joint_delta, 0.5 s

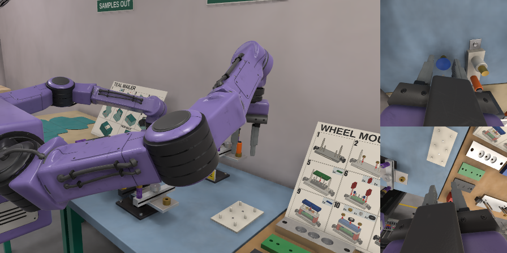R joints 127 62 73 84 -22 -137 41, 509 -393 232, 0 1 -100, 55 -84 0, 34. L joints 102 14 68 63 -42 -95 -33, 606 76 30, 0 1 -100, -96 29 0, 42. Torso joints 676. Base. Camera -80 -779 477, 69 67 -27, 70 -71 4

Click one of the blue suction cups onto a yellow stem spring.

L491502496503489519492500 B500500500
